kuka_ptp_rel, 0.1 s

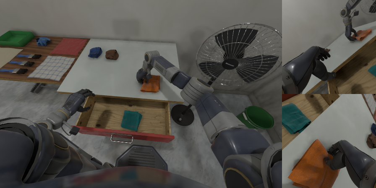R joints -7 68 -65 29 69 -69 -62, 607 18 820, 12 -36 -92, 0 93 -37, 7, tips 17 40 121, 21 61 124, 4 63 124, -13 62 121, -28 64 110. L joints 58 -14 5 125 67 -85 -66, 356 309 926, 51 -13 -85, -83 20 -53, 59, tips 14 -10 124, 21 -84 126, 4 -84 125, -12 -84 122, -27 -87 109. Torso joints 584. Base. Head 5 57. Camera 103 7 1432, 54 5 -84, 9 -100 0

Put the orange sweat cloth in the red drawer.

R: PTP_REL {A1 -1.35, A2 0.63, A3 -0.47, A4 -1.76, A5 -0.53, A6 -0.51, A7 0.17}
R: GRIP(0.0)
R: SET_thumb({thumb_x 0.1, thumb_y 1.1, thumb_z -0.2})
R: SET_index({index_x 0.1, index_y -1.3, index_z -0.3})
R: SET_middle({middle_x -0.1, middle_y -2.1, middle_z -0.5})
R: SET_ring({ring_x 0.0, ring_y -1.9, ring_z 0.1})
R: SET_little({little_x -0.1, little_y -1.5, little_z 0.0})
L: GRIP(59.6)
